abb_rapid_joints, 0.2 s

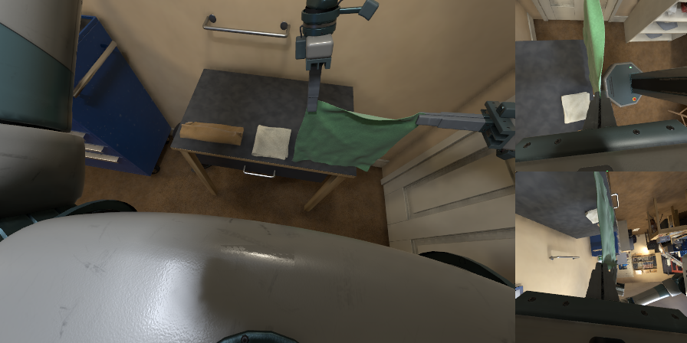R joints 63 87 -81 104 164 -55 96, 498 -360 1085, 23 93 -30, -92 31 25, 2. L joints 117 7 -119 96 135 -59 -21, 502 -80 1083, -25 -18 -95, -97 0 25, 2. Torso joints 770. Base. Camera 114 6 1472, 41 7 -91, 15 -99 0
T_ROB_R: MoveAbsJ [63.2,87.2,-80.8,104.5,164.2,-55.4,96.5], vmax, fine, tool0;
T_ROB_R: g_MoveTo 1.8;
T_ROB_L: MoveAbsJ [116.7,6.9,-118.9,96.3,135.4,-58.9,-21.2], vmax, fine, tool0;
T_ROB_L: g_MoveTo 2.0;
Set_torso [769.5];
Set_base [0.0,0.0,0.0];

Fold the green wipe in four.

T_ROB_R: MoveAbsJ [50.5,87.6,-70.1,105.0,164.4,-56.1,98.0], vmax, fine, tool0;
T_ROB_R: g_MoveTo 0.0;
T_ROB_L: MoveAbsJ [114.6,6.9,-119.1,96.1,137.6,-59.7,-22.3], vmax, fine, tool0;
T_ROB_L: g_MoveTo 0.0;
